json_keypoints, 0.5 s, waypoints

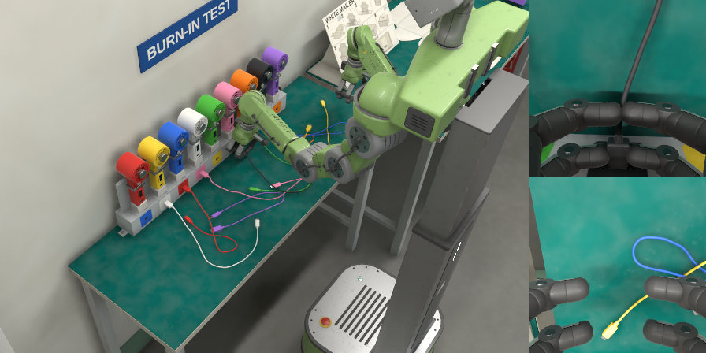R 430 -344 110, 0 0 -100, 1 100 0, 37, tips 18 -27 130, 18 26 130, -18 26 130, -18 -27 130. L 613 62 25, 20 -2 -98, 0 100 -2, 0, tips 18 9 128, 18 -5 127, -18 -13 130, -18 15 131. Base. Camera -351 1248 1531, 40 -55 -73, -79 -61 3
{"right": {"points": [429.7, -344.2, 230.0, 429.3, -372.7, 110.0, 429.8, -315.4, 110.1], "thumb": [18.4, -26.8, 130.2], "index": [18.4, 26.4, 130.4], "middle": [-18.4, 26.4, 130.4], "ring": [-18.4, -27.0, 130.3]}, "left": {"points": [589.6, 63.8, 142.4, 613.5, 71.9, 24.7, 613.4, 51.9, 25.0], "thumb": [18.5, 9.2, 128.2], "index": [18.4, -5.0, 126.8], "middle": [-18.4, -13.1, 130.1], "ring": [-18.4, 14.6, 130.8]}, "base": [0.0, 0.0, 0.000]}

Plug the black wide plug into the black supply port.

{"right": {"points": [429.7, -344.1, 230.0, 429.6, -372.8, 110.0, 429.6, -315.2, 110.1], "thumb": [18.4, -27.0, 130.2], "index": [18.4, 26.7, 130.5], "middle": [-18.4, 26.7, 130.5], "ring": [-18.4, -27.1, 130.2]}, "left": {"points": [601.0, 63.2, 143.5, 629.1, 71.3, 26.7, 629.0, 51.3, 27.0], "thumb": [18.5, -11.0, 112.8], "index": [18.4, 22.0, 104.3], "middle": [-18.4, 21.9, 101.1], "ring": [-18.4, -22.4, 100.8]}, "base": [0.1, 0.0, 0.000]}
